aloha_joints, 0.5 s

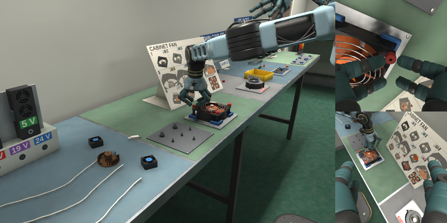R joints 48 75 -23 135 97 -62 89, 433 -146 387, 50 63 -60, 82 -56 9, 112, tips 19 -66 131, 19 66 131, -19 66 131, -19 -66 131. L joints 74 40 -92 77 -96 68 60, 550 198 51, 6 -13 -99, 93 38 0, 14, tips 19 15 109, 19 -15 109, -19 -14 109, -19 15 109. Torso joints 781. Base. Camera 25 1089 462, 55 -74 -39, -80 -60 0
[1.285, 0.690, -1.609, 1.342, -1.673, 1.181, 1.045, 0.13, 0.019, 0.015, 0.109, 0.019, -0.015, 0.109, -0.019, -0.014, 0.109, -0.019, 0.015, 0.109, 0.845, 1.309, -0.405, 2.363, 1.694, -1.087, 1.557, 1.00, 0.019, -0.066, 0.131, 0.019, 0.066, 0.131, -0.019, 0.066, 0.131, -0.019, -0.066, 0.131, 0.781, 0.000, 0.000, 0.000]

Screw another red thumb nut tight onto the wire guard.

[1.267, 0.688, -1.588, 1.378, -1.870, 1.222, 2.403, 0.12, 0.019, 0.015, 0.109, 0.019, -0.015, 0.109, -0.019, -0.014, 0.108, -0.019, 0.015, 0.109, 0.845, 1.308, -0.405, 2.363, 1.693, -1.087, 1.557, 1.00, 0.019, -0.066, 0.131, 0.019, 0.066, 0.131, -0.019, 0.066, 0.131, -0.019, -0.066, 0.131, 0.781, 0.000, 0.000, 0.000]
